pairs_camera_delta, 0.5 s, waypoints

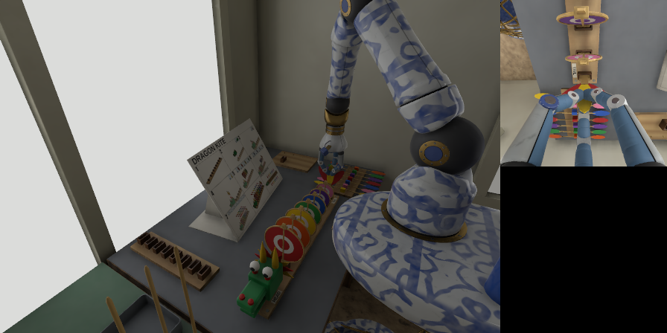R 292 18 947, 6 89 46, -43 -39 81, 0, tips 0 -7 146, 6 3 146, -8 5 146. Base. Camera 592, -4 -89 -46

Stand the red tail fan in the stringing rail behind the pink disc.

position x=+0 y=+14 z=+7 rotation rx=+0.1 ry=+0.0 rz=+0.0 thumb thumb_x=+0 thumb_y=+4 thumb_z=-2 index index_x=-6 index_y=-3 index_z=-3 middle middle_x=+5 middle_y=-4 middle_z=-3
